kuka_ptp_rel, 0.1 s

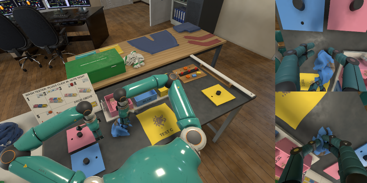R joints 132 49 -71 112 110 -94 -46, 402 -13 112, -1 0 -100, -76 65 1, 1, tips 0 -9 143, 12 9 145, -12 9 145. L joints 137 78 -81 126 -65 90 77, 399 165 121, 0 0 -100, 100 1 0, 35, tips 0 27 145, 12 -25 147, -12 -26 146. Torso joints 335. Base. Camera -85 67 850, 66 -24 -71, -42 -90 -9

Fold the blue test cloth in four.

R: PTP_REL {A1 0.50, A2 0.07, A3 0.44, A4 -0.37, A5 0.65, A6 -0.58, A7 -0.09}
R: GRIP(0.0)
